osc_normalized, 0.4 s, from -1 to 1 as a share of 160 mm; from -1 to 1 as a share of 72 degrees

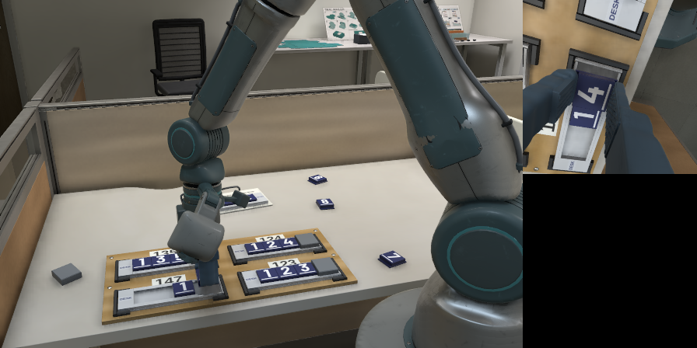R 361 266 48, -10 1 -100, -98 17 10, 35. Base. Camera -323 473 532, 84 -38 -38, -41 -91 0

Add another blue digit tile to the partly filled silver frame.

[-0.012, -0.001, -0.058, 0.000, 0.001, -0.007, 0.40, 0.000, 0.000, 0.000]
